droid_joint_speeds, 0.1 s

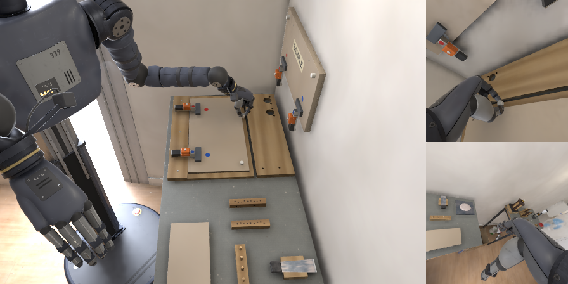R joints 81 50 -57 121 64 -100 61, 504 -192 1302, 0 0 -100, 100 0 0, 96, tips 15 -12 123, 21 106 124, 4 106 125, -13 107 122, -28 104 102. L joints -21 18 36 107 5 -68 37, 312 569 924, 0 0 -100, -49 -87 0, 2, tips 15 -35 124, 16 -59 125, 7 -44 64, -10 -43 57, -22 -41 51. Torso joints 885. Base. Camera 847 -263 1783, -44 53 -72, 77 63 -1

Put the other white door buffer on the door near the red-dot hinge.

[0.00, 0.00, 0.00, 0.00, 0.00, 0.00, 0.00, 0.00, 0.000, 0.000, 0.000, 0.000, 0.000, 0.000, 0.000, 0.000, 0.000, 0.000, 0.000, 0.000, 0.000, 0.000, 0.000, -0.43, 0.10, 0.45, -0.12, 0.53, 0.32, -0.29, 1.00, 0.000, 0.000, 0.000, 0.000, 0.000, 0.000, 0.000, 0.000, 0.000, 0.000, 0.000, 0.000, 0.000, 0.000, 0.000, 0.000, 0.000, 0.000, 0.00]
